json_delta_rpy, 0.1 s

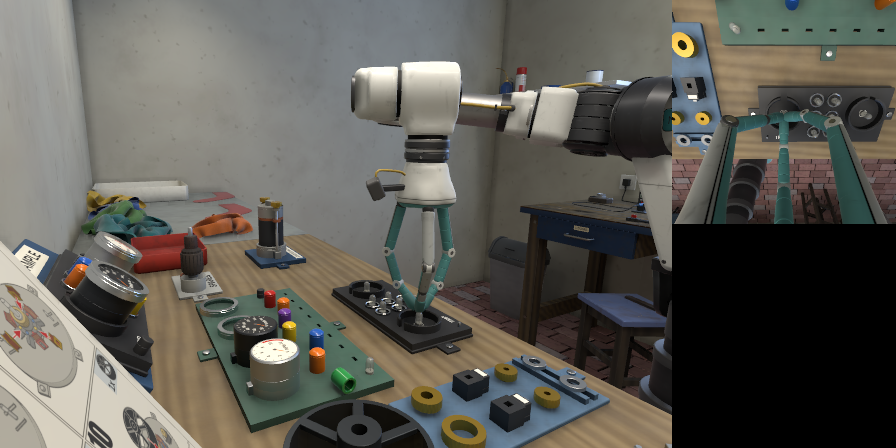R 464 -103 898, 0 0 -100, -34 -94 0, 0, tips 0 -6 199, 5 3 200, -5 3 200. Camera 746 386 1126, -30 -93 -20, -95 30 1

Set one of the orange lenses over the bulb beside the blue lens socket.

{"arm": {"position": {"x": 11.6, "y": 4.0, "z": 4.0}, "rotation": {"roll": 0.1, "pitch": 0.0, "yaw": 1.6}, "grip": 0.13, "thumb": {"thumb_x": 0.0, "thumb_y": -2.8, "thumb_z": 0.6}, "index": {"index_x": 3.6, "index_y": 2.0, "index_z": 0.7}, "middle": {"middle_x": -3.1, "middle_y": 2.0, "middle_z": 0.8}}}
